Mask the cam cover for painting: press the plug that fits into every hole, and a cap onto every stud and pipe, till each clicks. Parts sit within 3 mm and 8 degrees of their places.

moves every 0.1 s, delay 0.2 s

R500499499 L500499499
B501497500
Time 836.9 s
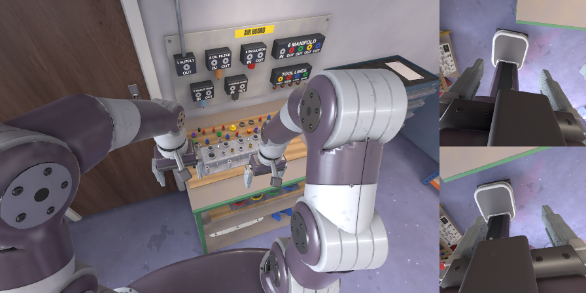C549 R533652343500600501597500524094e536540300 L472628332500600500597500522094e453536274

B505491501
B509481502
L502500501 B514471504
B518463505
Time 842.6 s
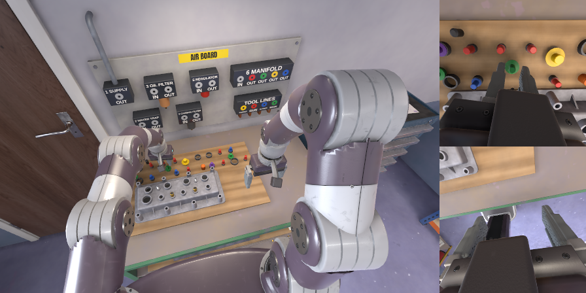C549 R533652343500600501597500524094e536539300 L437697394499598521600500505027e441597327

L500507499
L500515498
L500518498
L500516499
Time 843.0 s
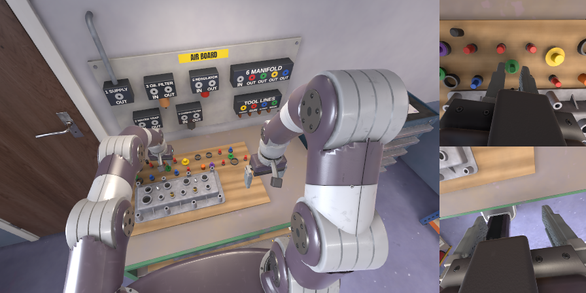C549 R533652343500600501597500524094e536539300 L437698394499598521600500505027e441598328

L500509499
hold
hold
L500498499500500500473
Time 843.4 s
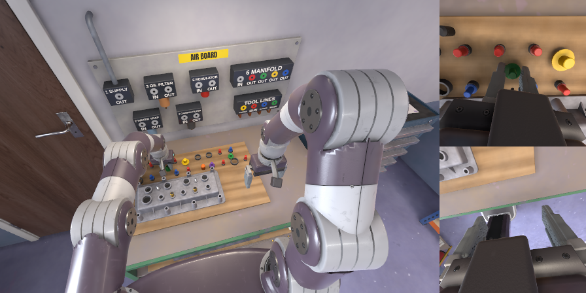C549 R533652343500600501597500524094e536539299 L437705394499598520600500505027e441603328

hold
hold
hold
L500498499
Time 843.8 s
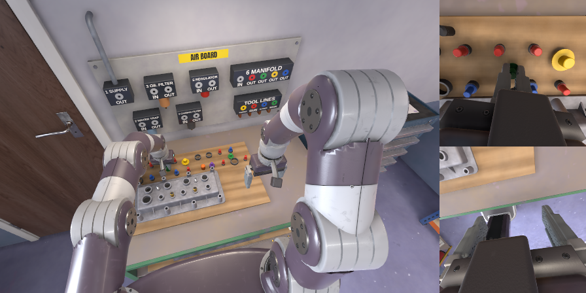C549 R533652343500600501597500524094e536539300 L437705394499598521600500505012e441603328

L500489499
L501479498
L506467493500499500500
L512459487
L521462478500501500500
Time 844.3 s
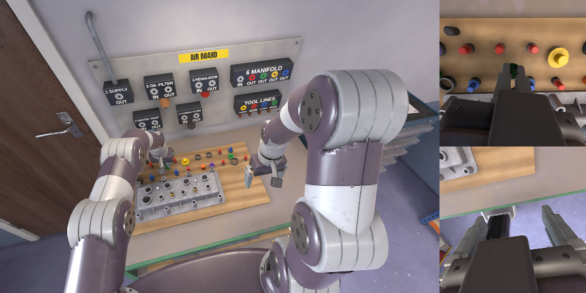C549 R533652343500600501597500524094e536539299 L438701394499598521600500505012e441600328

L528471470499503500500
L533482466499504500500
L536490464499505499500
L536496464499505499500
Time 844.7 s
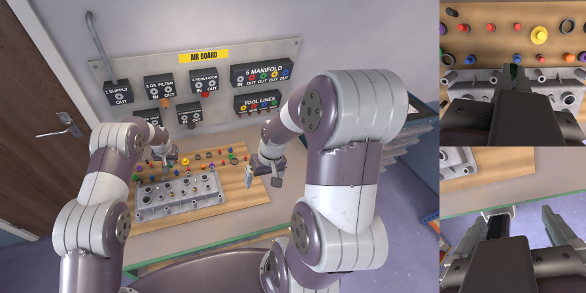C549 R533652343500600501597500524094e536539300 L447685384499598522600501504012e445582323

L532499467499505500500
L523503476499504500500
L513505486
L505504493
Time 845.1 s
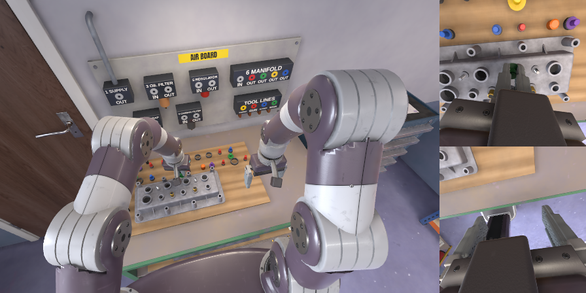C549 R533652343500600501597500524094e536540300 L461684371500598522600500497012e453573317

hold
L500500499
hold
hold
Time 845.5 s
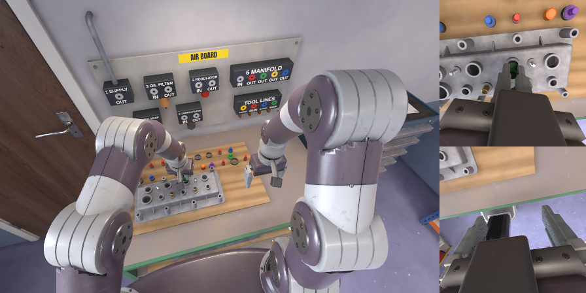C549 R533652343500600501597500524094e536540300 L463686369501598521600500496012e456573316

L500503500
L501507501
L501509501
L500509499
L500510499
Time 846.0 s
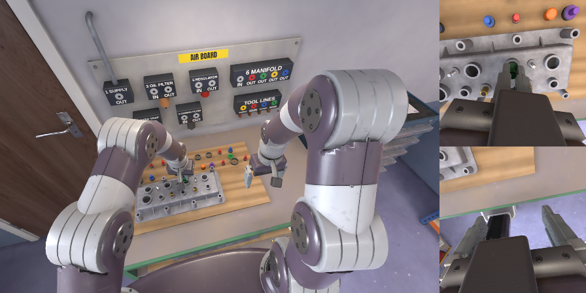C549 R533652343500600501597500524094e536540300 L463687369501598521600500496012e456574317

L500512499
L500516499
L499518499
L499518499
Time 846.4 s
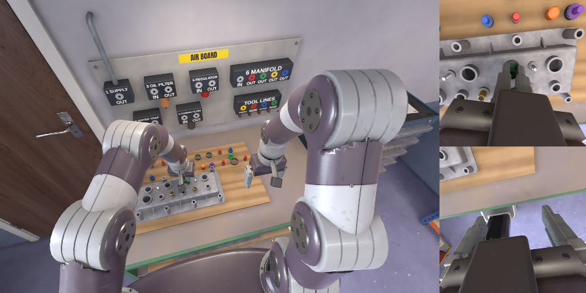C549 R533652344500600501597500524094e536540301 L463691370501598521600500496012e456577319

hold
hold
L499505499
L499500499
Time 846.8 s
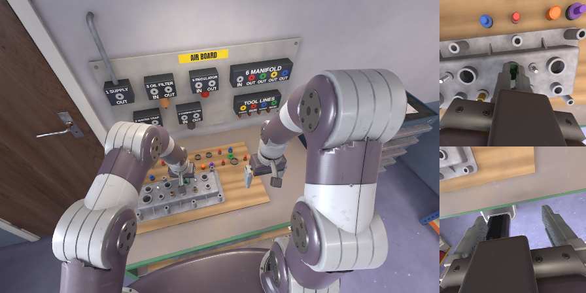C549 R533652344500600501597500524094e536540302 L463692371501598522600500496012e456578320

L500498499
hold
hold
hold
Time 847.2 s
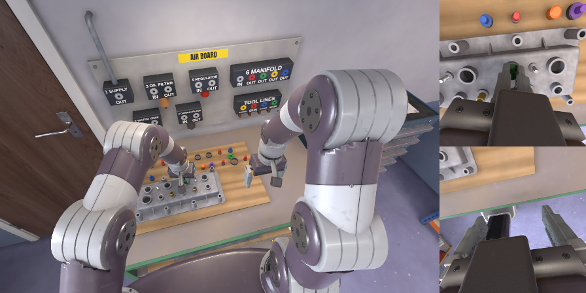C549 R533652343500600500597500524094e536540300 L463692369501598521600500496012e456578318

hold
L500498499500501500515
hold
L499499498500500500500
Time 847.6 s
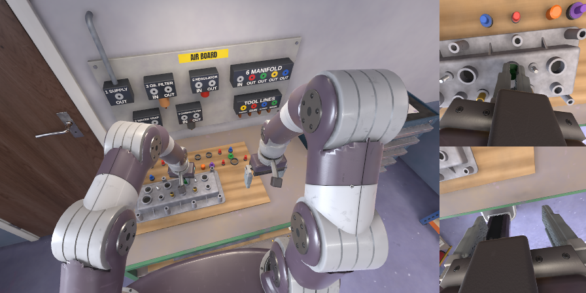C549 R533652343500600501597500524094e536539300 L463692369501598521600500496013e456578318

hold
L499498499
L499490501
L497482505
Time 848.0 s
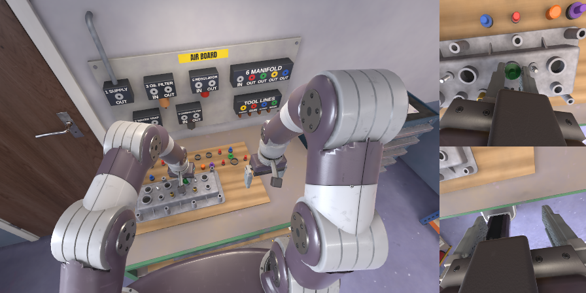C549 R533652343500600501597500524094e536539300 L463692369501598521600500496027e456577318

L489484519501499500500
L481491535502497500500
L476498544502497500500
L474501547503497500500
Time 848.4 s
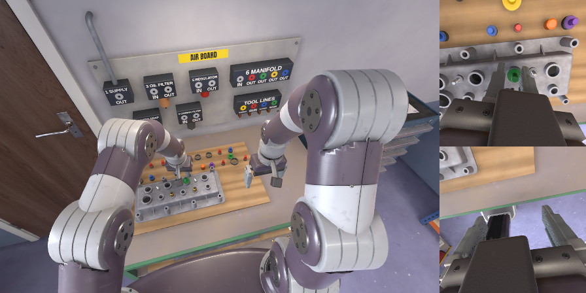C549 R533652343500600501597500524094e536539300 L460686375501598522600500497027e454575318

L474504546503497500500
L476508544503498500500
L479517538503499500500
L483524531503500500500
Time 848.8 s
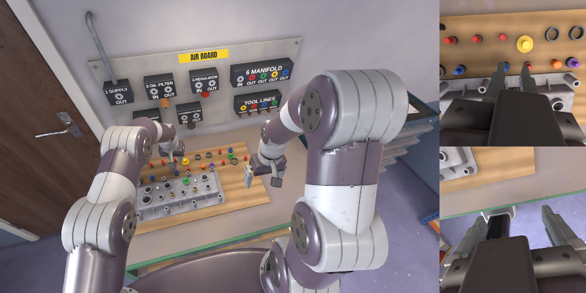C549 R533652343500600501597500524094e536539299 L451687392500597524600500501027e448586324

L490524519
L495519507
L499510501502500500500
hold
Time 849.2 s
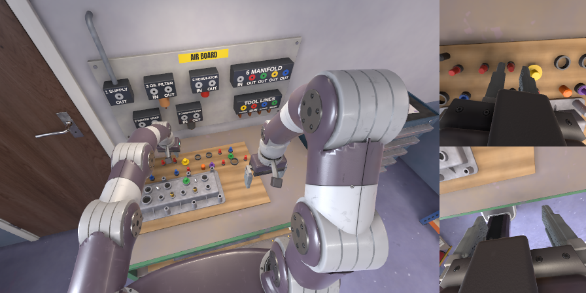C549 R533652343500600501597500524094e536539299 L444697405500597526600500501027e445605329

hold
hold
L500506498
L500513497
